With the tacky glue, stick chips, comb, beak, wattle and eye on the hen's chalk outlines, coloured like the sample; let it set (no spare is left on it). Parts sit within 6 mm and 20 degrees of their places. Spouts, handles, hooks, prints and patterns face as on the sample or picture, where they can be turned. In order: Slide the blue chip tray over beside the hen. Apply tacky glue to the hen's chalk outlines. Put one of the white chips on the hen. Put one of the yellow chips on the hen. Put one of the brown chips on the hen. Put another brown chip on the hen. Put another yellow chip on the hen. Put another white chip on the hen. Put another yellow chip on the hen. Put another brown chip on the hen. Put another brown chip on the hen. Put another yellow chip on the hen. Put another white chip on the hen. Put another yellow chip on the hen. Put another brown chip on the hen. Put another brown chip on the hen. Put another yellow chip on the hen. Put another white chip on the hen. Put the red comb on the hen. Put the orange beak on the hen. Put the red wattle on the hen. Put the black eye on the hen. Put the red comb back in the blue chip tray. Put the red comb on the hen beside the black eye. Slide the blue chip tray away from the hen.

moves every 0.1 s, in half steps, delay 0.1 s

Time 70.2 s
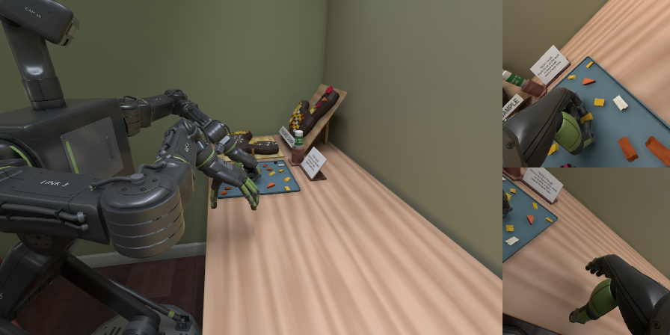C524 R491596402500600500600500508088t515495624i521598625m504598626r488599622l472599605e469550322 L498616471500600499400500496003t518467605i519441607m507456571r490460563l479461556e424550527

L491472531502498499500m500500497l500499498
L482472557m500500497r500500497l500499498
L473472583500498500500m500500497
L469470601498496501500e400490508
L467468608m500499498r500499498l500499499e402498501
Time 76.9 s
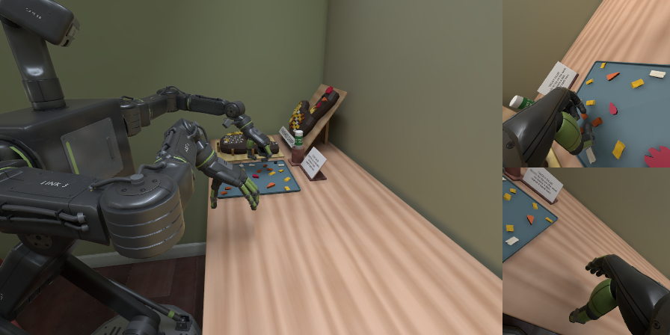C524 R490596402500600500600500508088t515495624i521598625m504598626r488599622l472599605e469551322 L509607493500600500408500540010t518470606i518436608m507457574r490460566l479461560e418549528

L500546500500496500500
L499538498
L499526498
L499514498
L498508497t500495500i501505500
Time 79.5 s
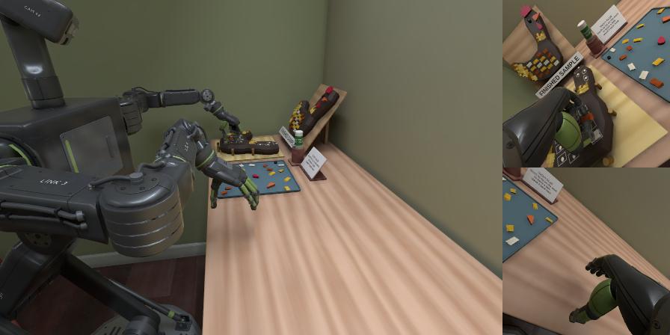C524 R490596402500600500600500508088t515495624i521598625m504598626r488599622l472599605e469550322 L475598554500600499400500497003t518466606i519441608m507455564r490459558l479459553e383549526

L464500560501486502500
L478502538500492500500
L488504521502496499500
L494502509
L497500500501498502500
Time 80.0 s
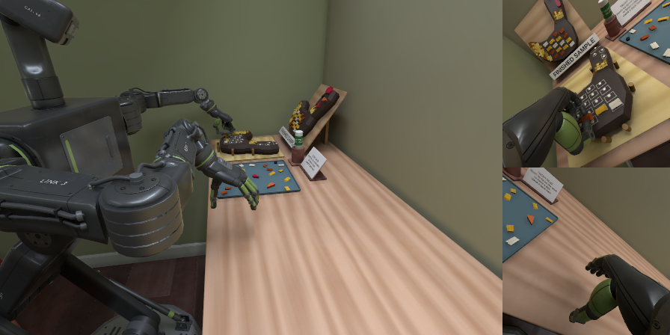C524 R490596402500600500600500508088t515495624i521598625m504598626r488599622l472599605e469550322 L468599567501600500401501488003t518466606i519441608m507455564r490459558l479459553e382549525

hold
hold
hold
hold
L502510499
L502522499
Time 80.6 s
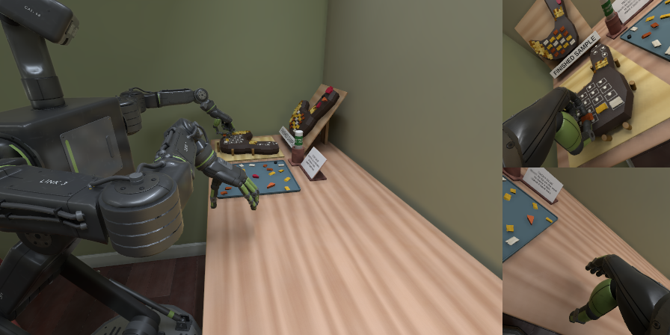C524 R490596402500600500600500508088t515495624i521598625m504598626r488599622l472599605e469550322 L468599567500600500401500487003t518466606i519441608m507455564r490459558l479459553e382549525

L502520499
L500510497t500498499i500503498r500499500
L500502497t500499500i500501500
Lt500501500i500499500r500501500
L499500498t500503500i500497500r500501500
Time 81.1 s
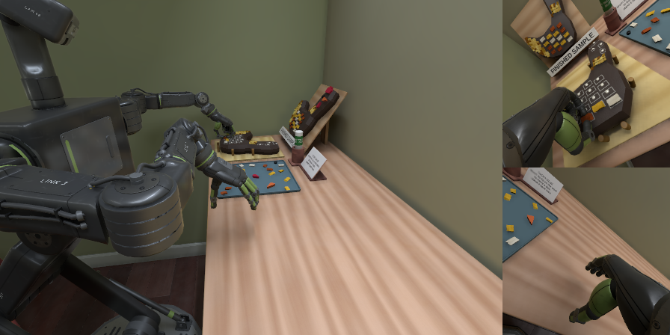C524 R490596402500600500600500508088t515495624i521598625m504598626r488599622l472599605e469550322 L469604567500600500401500487004t518467606i518441608m507455564r490458558l479459552e382549526

hold
hold
L500496497t500499500
L502484496t500499500
L506472488500496500500t500501500i500496501m500500501
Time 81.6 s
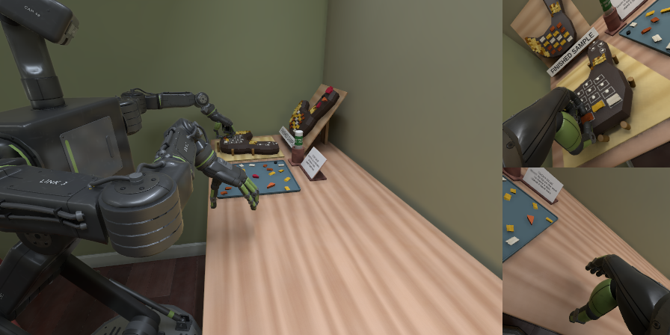C524 R490596402500600500600500508088t515495624i521598625m504598626r488599622l472599605e469550322 L469603566500600500401500487007t518469606i518438608m507455564r490459558l479459552e382549526

L523472464500484500500i500497500m500501505r500500503l500501503
L539480438500472500500m500500506r500500504l500501504e500482500
L552488418502462499500m500500506r500501503l500501503e512480503
L560494408502456499500i499500500m500500505r500500502l500500502e525486507
L566496403500454497500r500500502l500500502e545494512
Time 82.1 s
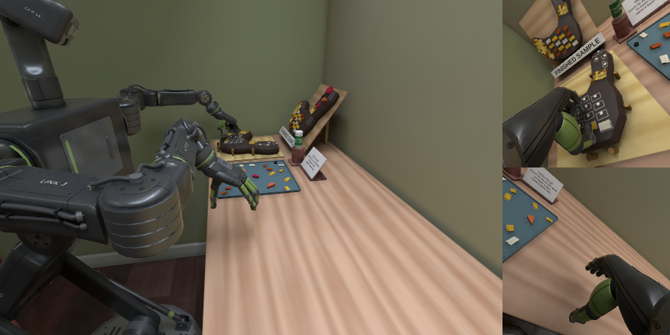C524 R490596402500600500600500508088t515495624i521598625m504598626r488599622l472599605e469550322 L476599555499600500405500468010t518470606i518435608m507456570r490459561l478460556e382545526

L569498401500452497500r500500502e568506515
L570498398500450497500r500500502l500500502
L570498395500448497500m499500501r500500502
L571502393500446500500r500500502
L572506392500446500500l501500501
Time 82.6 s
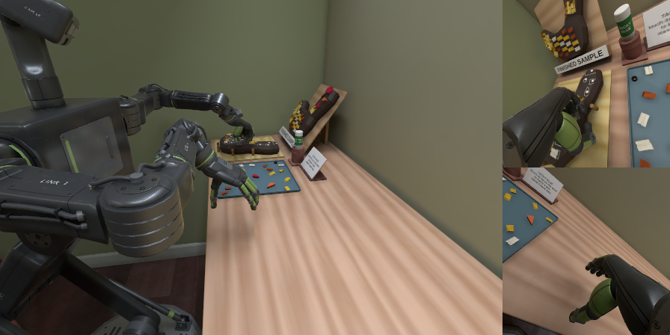C524 R490596402500600500600500508088t515495624i521598625m504598626r488599622l472599605e469550322 L497599525500600500432500427009t518470606i517435608m506456574r490460564l478460559e411547529

L569508397502450499500r500500501l501501501
L563508406502454499500
L552506418502460499500e618504452
L541504434500468497500e591502452
L528500453500476497500
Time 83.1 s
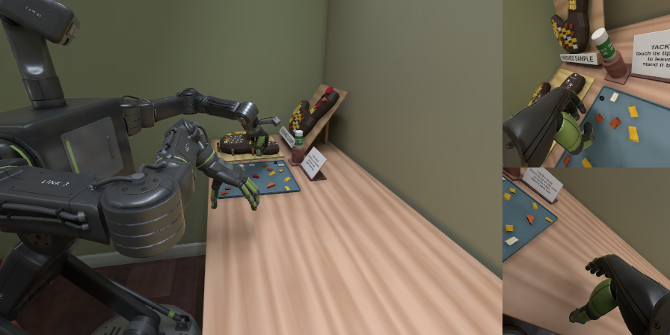C524 R491596402500600500600500508088t515495624i521598625m504598626r488599622l472599605e469550322 L513602501499600500466500406009t518470606i518435608m506456574r491460566l479461560e442550520

L515502470500486500500
L508498484500494500500
hold
hold
L499498498500500500500
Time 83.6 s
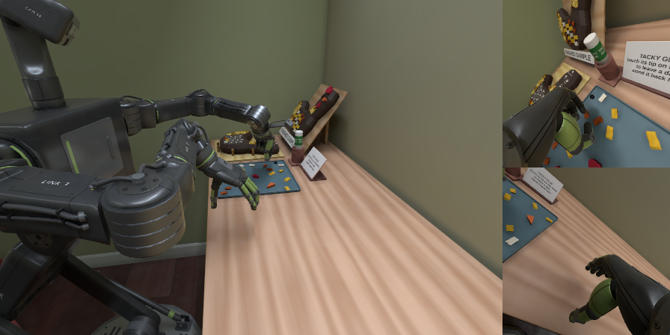C524 R490596402500600500600500508088t515495624i521598625m504598626r488599622l472599605e469550322 L518603494500600500478500402009t518470606i518435608m506456574r491460566l479461560e451551514

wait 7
L497496500
hold
L497498500
L497498500
hold
hold
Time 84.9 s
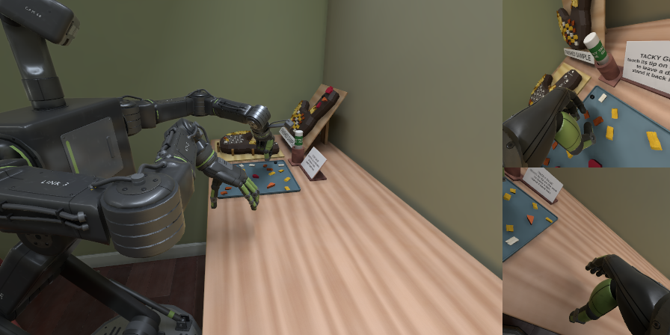C524 R490596402500600500600500508088t515495624i521598625m504598626r488599622l472599605e469550322 L518603494500600500478500402009t518470606i518435608m506456574r491460566l479461560e451551514

L497508500500498500500
L498524501500496500500
L500538503500496500500
L499546506499496498500
L498544504
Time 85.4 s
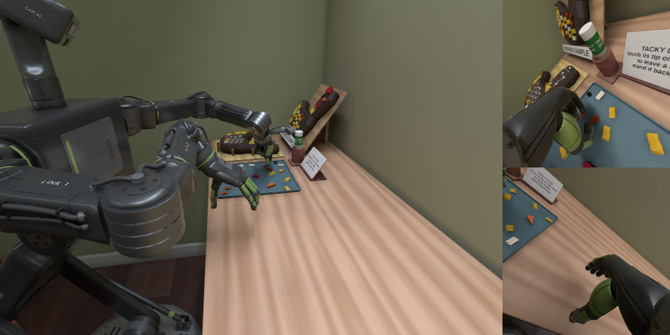C524 R491596402500600500600500508088t515495624i521598625m504598626r488599622l472599605e469550322 L519611495500600500481500402009t518470606i518435608m506456574r491460566l479461560e452554513

L497532502
L497518500
L498510497t500499500i500501500
Lt500495500i501505500
L499498498
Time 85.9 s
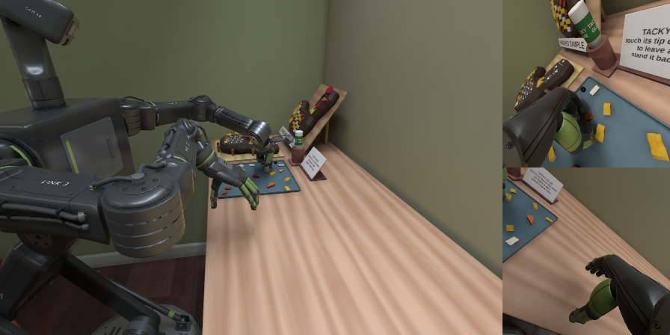C524 R490596402500600500600500508088t515495624i521598625m504598626r488599622l472599605e469550322 L519617495500600499481500402009t518470606i518436608m506456574r491460566l479461560e452555513

Li501505500
Li501505500
Lt500502500i500502499
Lt500499498i500503497m500500497r499500498l500500498
L497490500r500500497
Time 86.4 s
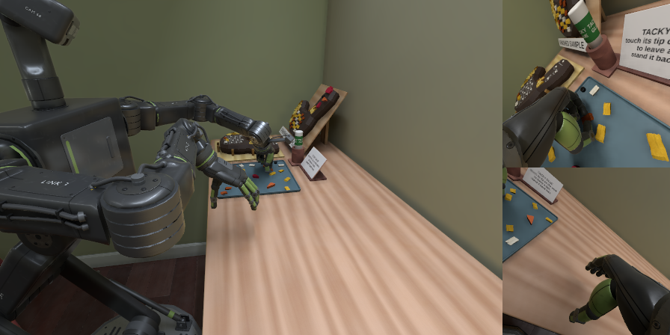C524 R490596402500600500600500508088t515495624i521598625m504598626r488599622l472599605e469550322 L519617496500600499481500402004t518467606i519441608m506456574r491460566l479461560e452556513

L497476502t500496498i500504499m501500497l501500497
L486462518500508500500t500497499m501500497r500500497
L470456541501520502500m500500497r500500497l501499497
L458450565501530502500m500500497
L449442581498536501500m500500497r500500497l500500498
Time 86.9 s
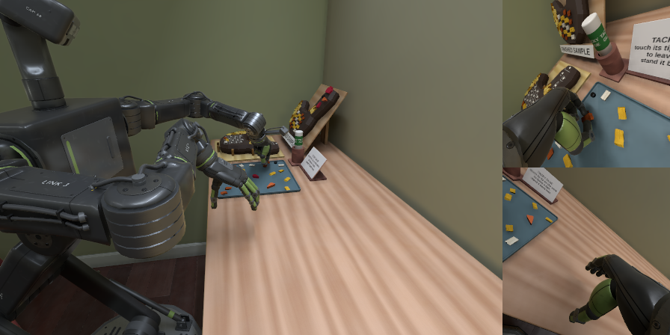C524 R491596402500600500600500508088t515495624i521598625m504598626r488599622l472599605e469550322 L513607504500600500468500405003t518466606i518441608m506456568r490460561l479460555e441552520

L442446591498542501500m500500497l500500498
L440456595500544500500
L437472597500546500500m500499498r499499499l500499499
L436488600498548501500e373488512
L435496601498548501500e385496501
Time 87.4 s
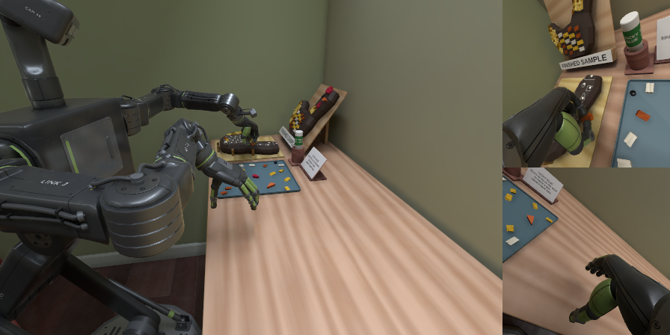C524 R490596402500600500600500508088t515495624i521598625m504598626r488599622l472599605e469550322 L497598531500600499432499426003t518466606i518441608m507455565r490459558l479460553e405546529

L433500602500548500500i501504498r500499499l500499499e398498492
L435500601500548500500e423496489
L436498600500546500500e443500489
L441496596500544500500e465510493
L444498590501542502500e485518496
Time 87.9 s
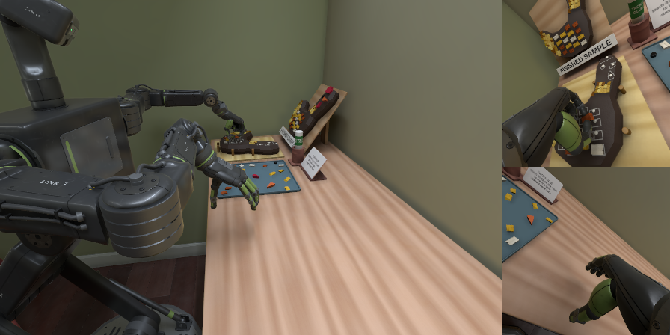C524 R490596402500600500600500508088t515495624i521598625m504598626r488599622l472599605e469550322 L481598556500600499409500458003t518466606i518441608m507455565r490459558l478459552e387546527

L452500577501538502500
L462502560500530500500
L473502541500522500500
L483502524503514500500
L491502511503508500500
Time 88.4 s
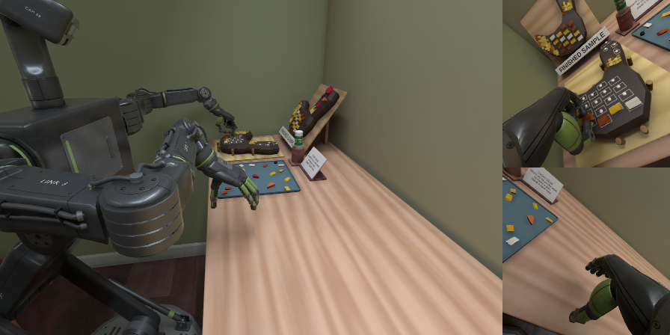C524 R490596402500600500600500508088t515495624i521598625m504598626r488599622l472599605e469550322 L470599574501600499401500484003t518466606i518441608m507455565r490459558l478459552e387550527

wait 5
L500498497
hold
hold
hold
L498508497498502501500
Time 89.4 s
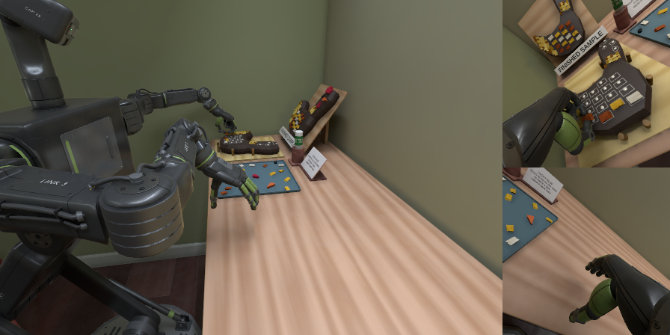C524 R490596402500600500600500508088t515495624i521598625m504598626r488599622l472599605e469550322 L470600575500600500401500487003t518466606i518441608m507455565r490459558l478459552e388551527

L497518495
L498518497
L498510497t500498499i500503498r500499500
Lt500499500i500501500
Lt500501500i500499500r500501500
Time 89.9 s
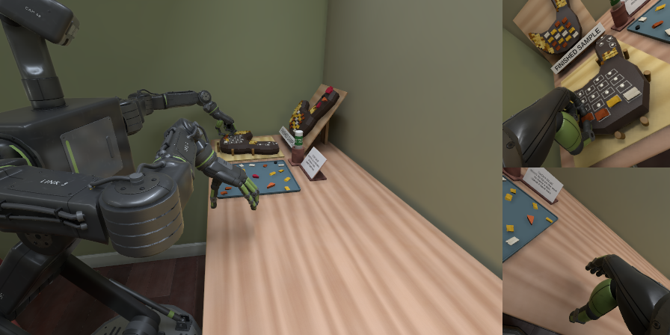C524 R490596402500600500600500508088t515495624i521598625m504598626r488599622l472599605e469550322 L470604574500600499401500488003t518466606i518441608m507455565r490458557l478459552e388551527

Lt500503500i500497500r500501500
hold
hold
L500496497t500499500i500498500m500500502r500500501l500500501
L501484494t500499500
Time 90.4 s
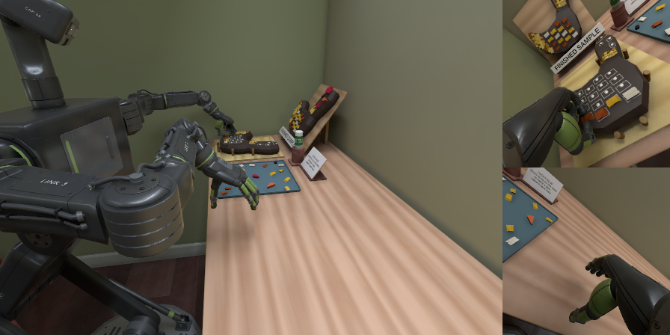C524 R490596402500600500600500508088t515495624i521598625m504598626r488599622l472599605e469550322 L470604574500600499401500488008t518469606i518438608m507455565r490459558l478459552e388551527

L504472485501502502500t500501500i500497500m500501504r500500502l500501502
L512474455501508502500m500501505l500500503
L520482422500516500500i500499499m500501505r500500502l501502505
L529488396499520498500m500500505r500500502l501501504
L531494382499522498500l501501503e488502497
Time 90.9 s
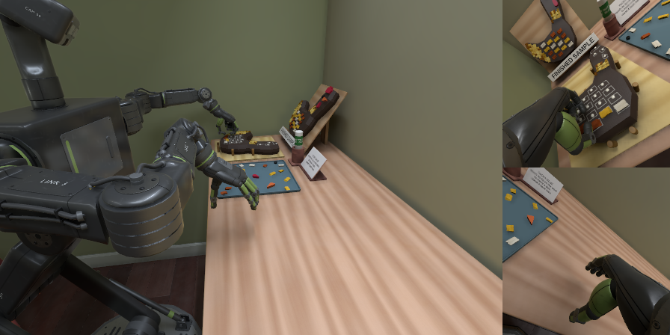C524 R490596402500600500600500508088t515495624i521598625m504598626r488599622l472599605e469550322 L472599565499600500400499494009t518470606i518435608m507456571r490459560l478460556e386550526

L533498375499524498500r500500502l500500502e497502500
L535498377500524500500r500500502e503498500
L533500378498522501500r500500502e515500504
L535500377497522500500m500500501r500500502
L533504375499524498500r500500502
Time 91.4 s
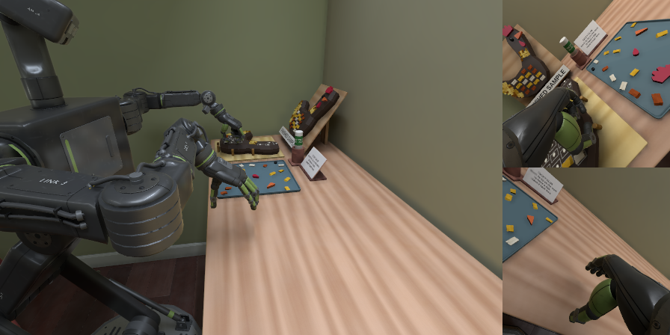C524 R490596402500600500600500508088t515495624i521598625m504598626r488599622l472599605e469550322 L482599532499600500401499515009t518470606i518436607m507456574r490459563l478461559e385549526

L532504376499524498500
L533504378498524501500r500501502
L533502378500524500500
L532504376499524498500
L531504379499522498500
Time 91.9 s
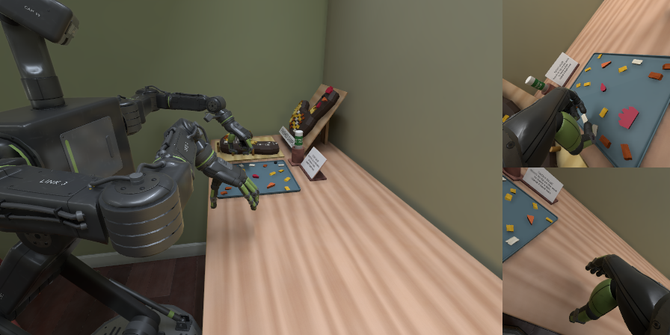C524 R490596402500600500600500508088t515495624i521598625m504598626r488599622l472599605e469550322 L492601496499600500408499539009t518470606i518436607m507456574r490460566l478461559e402547529

L530504385500522500500
L528504391500522500500
L522502408499518498500
L516500427499514498500
L509500451499508498500
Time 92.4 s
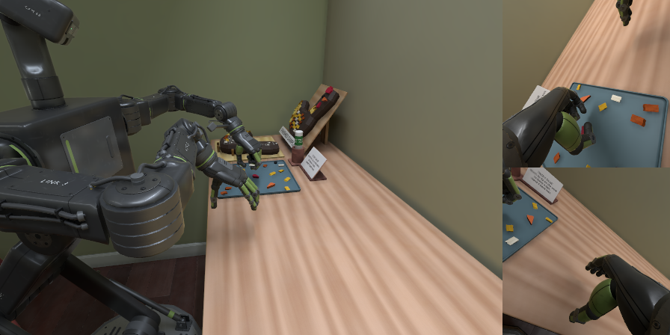C524 R491596402500600500600500508088t515495624i521598625m504598626r488599622l472599605e469550322 L500602469499600500417499555009t518470606i518436607m507456574r490460566l478461559e421548527

L506500471500504500500
L502498486
hold
hold
hold
hold
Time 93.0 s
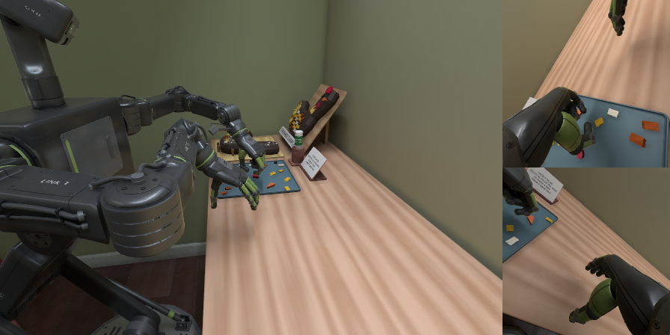C524 R490596402500600500600500508088t515495624i521598625m504598626r488599622l472599605e469550322 L502603462499600500419499558009t518470606i518436607m507456574r490460566l478461559e427548526

L496514498
L496534498499498498500
L498546497499496498500
L498548497500496497500
L496538498
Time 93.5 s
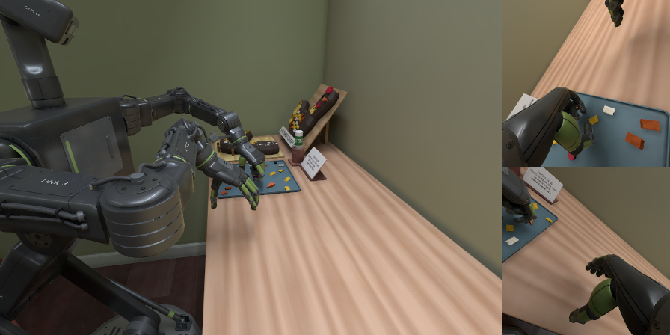C524 R490596402500600500600500508088t515495624i521598625m504598626r488599622l472599605e469550322 L502612462500600500418500557009t518470606i518436607m507456574r490460566l478461559e428550526

L496526498500498500500
L497516500
L499508498t500495500i500504500
hold
Li500504501
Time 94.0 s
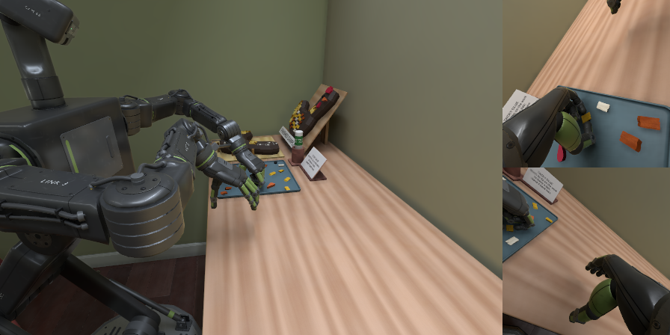C524 R490596402500600500600500508088t515495624i521598625m504598626r488599622l472599605e469550322 L502617462500600500417500556005t518467606i518438607m507456574r490460566l478461559e429551525

Li500504501
Lt500502500i500501500
L497500500t500500498i500502498m500500497r500500498l501500498
L497498500t500499498r500500497
L497486502t500496499i500503499m500500497l501500497
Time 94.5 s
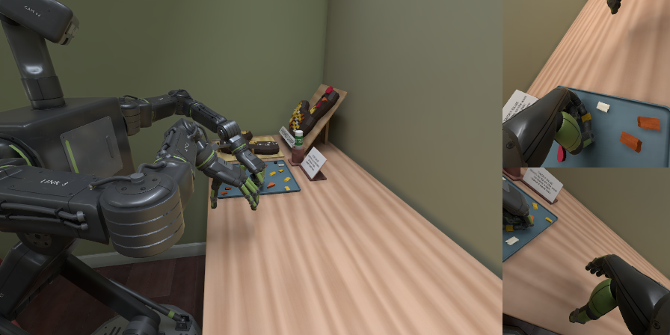C524 R490596402500600500600500508088t515495624i521598625m504598626r488599622l472599605e469550322 L502617462500600500417500556004t518467605i518440607m507456572r490460565l479461558e428551525

L496474508500498500500m500500497r500500497
L489472530501492502500m500500497r500500497l500500498
L482474557502486503500i500504499m500500497r500500497l500500498
L475474585502480503500m500500497r500500497l500500498
L470472603502476503500i501504498m500500497l500499498e419492514
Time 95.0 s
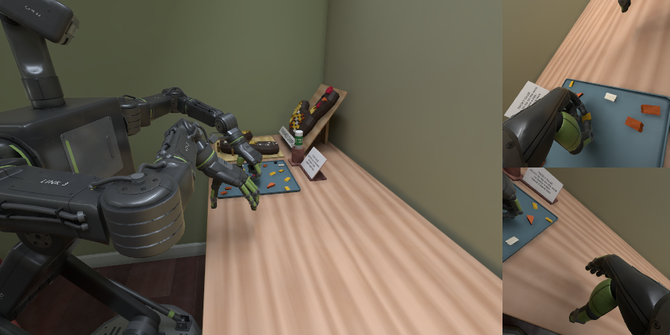C524 R490596402500600500600500508088t515495624i521598625m504598626r488599622l472599605e469550322 L498610474498600501412498547003t518466606i518441608m507456568r491460560l479460555e418548528

Re500504503 L468472609503474505500t501496498m500500497r500499498l500499498e417498508
L468472609503474505500e425500505
L470470610502474506500e434498501
L469472611502474506500m500499499r499499499l500499499e444498498
L469472611503474508500e450500496
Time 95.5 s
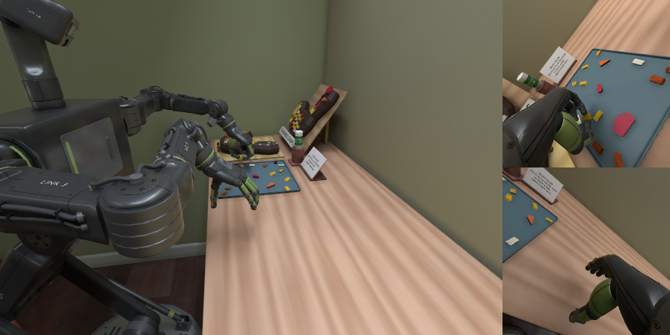C524 R490596402500600500600500508088t515495624i521598625m504598626r488599622l472599605e469550322 L489603505493600501403493524003t518466606i518441608m507456565r490459558l479459552e397547529

L469472611503474508500e459502495
L467476612502474506500e468502496
L467484612502474506500e475500496
L470490605502476506500e486500498
L474494597502478506500
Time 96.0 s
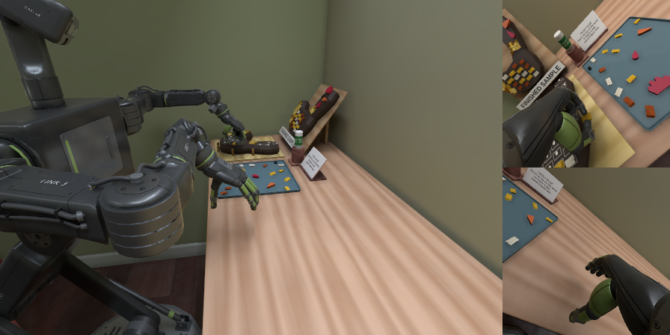C524 R490596402500600500600500508088t515495624i521598625m504598626r488599622l472599605e469550322 L480598535487599499401487500003t518466606i518441608m507455564r490459558l478459552e389548527

L478498580501482504500
L483502562502486503500
L488502541502490503500
L492502523501494502500
L496500508
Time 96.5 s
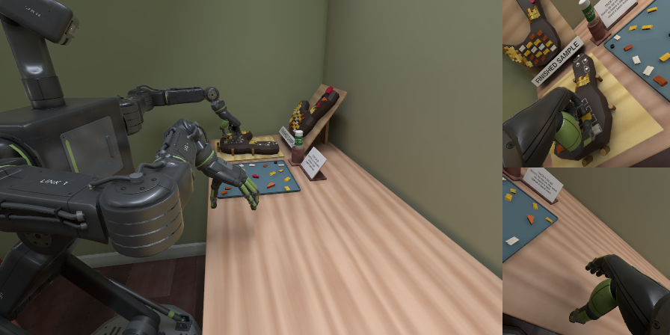C524 R490596402500600500600500508088t515495624i521598625m504598626r488599622l472599605e469550322 L476599551485599497402484488003t518466606i518441608m507455564r490459558l478459552e389547527

hold
hold
L498510497503498500500
L498520497
L498518497t499497499r500499499
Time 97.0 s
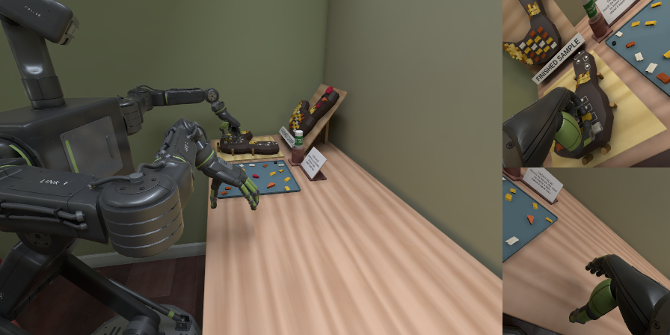C524 R490596402500600500600500508088t515495624i521598625m504598626r488599622l472599605e469550322 L476602551484599499402484487003t518466606i518441608m507455564r490459558l478459552e389547527

L498510497
L498504497t500499500i500501500r500499500
Lt501501500i500499500r500501501
Lt501503500i500497500
hold
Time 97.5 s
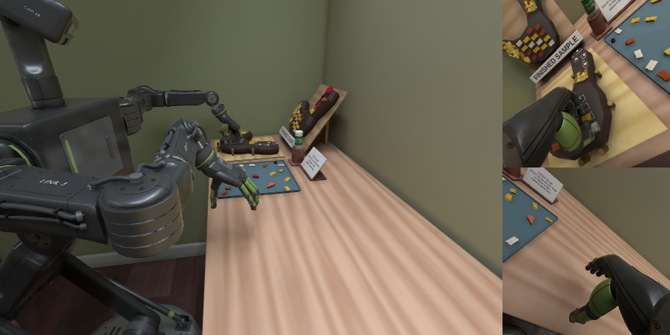C524 R490596402500600500600500508088t515495624i521598625m504598626r488599622l472599605e469550322 L476603551484599499402484487004t518466605i518440608m507455564r490459558l478459552e389547527

hold
L499496498
L500486497500502500500
L504474492500508500500t500502501i499498501
L515474472500528500500i499498500m500501504r500500502l500500502
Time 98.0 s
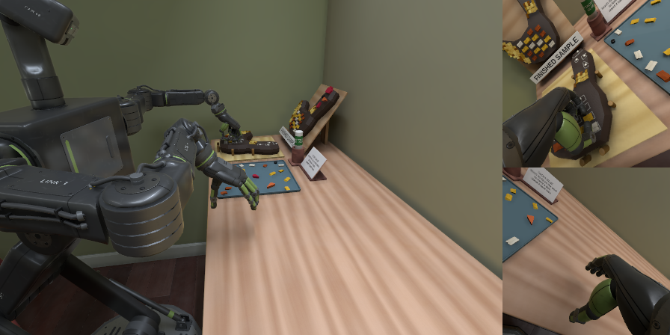C524 R490596402500600500600500508088t515495624i521598625m504598626r488599622l472599605e469550322 L476602551484599499402484488007t518469606i518438608m507455564r490459558l478459552e389547527

L525482455499550498500m500501507l500500503
L532492445497566500500t499500500m500501507r500501506l500502505e542512504
L536498440498576501500t499500500m500500506l500501503e551512505
L536500437500578500500r500500504
L533502437497578500500r500500502l500500502
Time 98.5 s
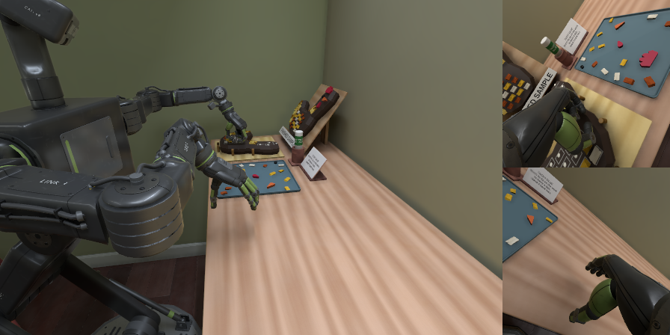C524 R490596402500600500600500508088t515495624i521598625m504598626r488599622l472599605e469550322 L484599538486599507411485542009t518470606i518436608m507456573r490460564l478460557e397549528

L533504437497578500500r500500502
L535506438498578501500
L535506438498578501500l501500501
L535504438497578500500
L533504439497578500500l501501501
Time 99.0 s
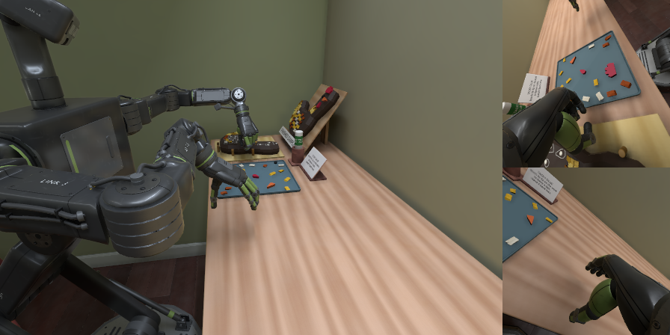C524 R490596402500600500600500508088t515495624i521598625m504598626r488599622l472599605e469550322 L494601522495599513463486592009t517470606i518436608m507456574r490460566l478460559e417548528

L531504443498574501500
L527504451498562501500
L521502460498550501500
L513500473500534500500
L507498483500520500500
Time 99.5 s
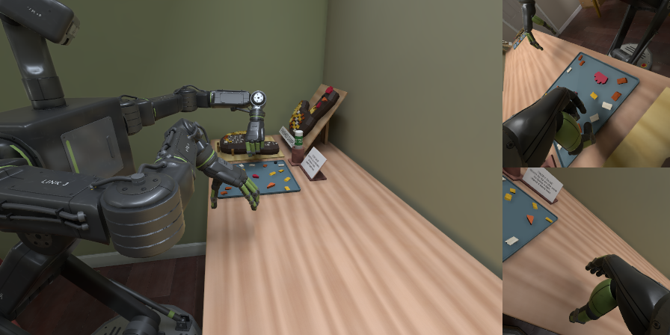C524 R491596402500600500600500508088t515495624i521598625m504598626r488599622l472599605e469550322 L503603508502599513522487597009t517470606i518436608m507456574r490460566l479461559e438548522

Re501500502 Le513494493
L499496496500502500500
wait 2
L497498500
hold
L496498501
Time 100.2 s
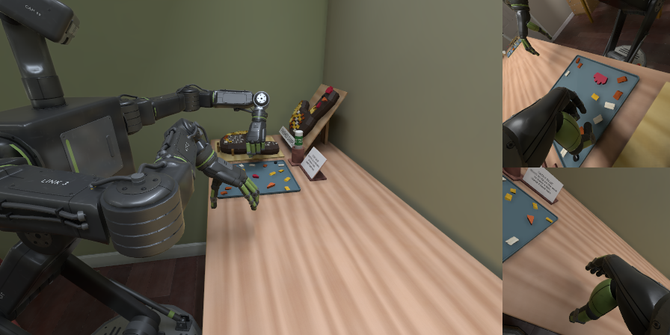C524 R490596402500600500600500508088t515495624i521598625m504598626r488599622l472599605e469550322 L503603507503599512526488596009t517470606i518436608m507456574r490460566l479461559e439547521

hold
hold
hold
L496514498500502500500
L494532499499504498500
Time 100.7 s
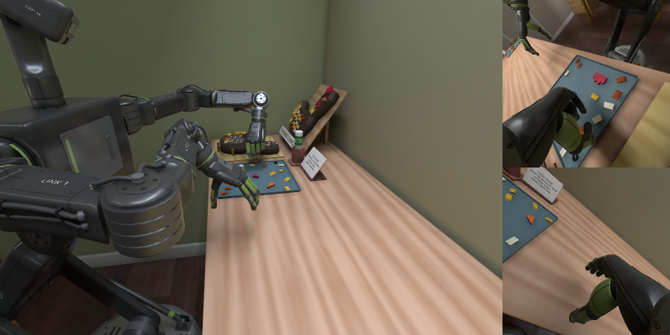C524 R490596402500600500600500508088t515495624i521598625m504598626r488599622l472599605e469550322 L503603507503599512526488596009t517470606i518436608m507456574r490460566l479461559e439547521

L494544499
L494546499500502500500
L496536498
L496524498502502499500
L496514498
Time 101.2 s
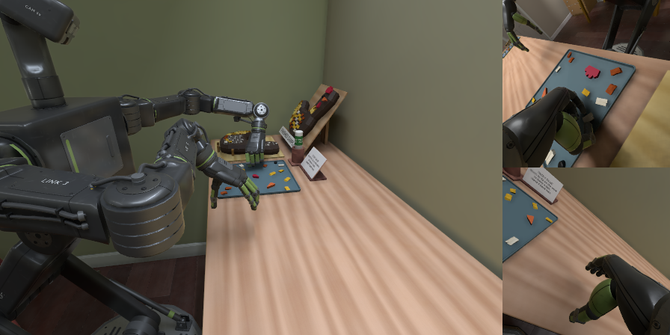C524 R491596402500600500600500508088t515495624i521598625m504598626r488599622l472599605e469550322 L503615507503599512529487595009t517470606i518436608m507456574r490460566l479461559e440550521

L498506497t500495500i500505500
L499502498
Li500504501
Li500504501
L498502501500500500500t500502499i500501500
Lt501499498i501503499m500500497r500500497l500500498
